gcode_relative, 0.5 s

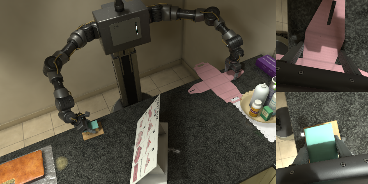R 588 -416 35, -1 50 -87, 100 1 0, 57. L 531 616 12, 0 0 -100, 100 5 0, 89. Camera 1531 -329 1217, -67 17 -72, 34 93 -10

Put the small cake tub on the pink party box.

T1 G91 G1 X-0.4 Y0.4 Z23.5 A0.1 B-0.1 C0.0 S49.3
T2 G91 G1 X0.6 Y-12.1 Z2.6 A0.0 B0.0 C0.0 S82.7
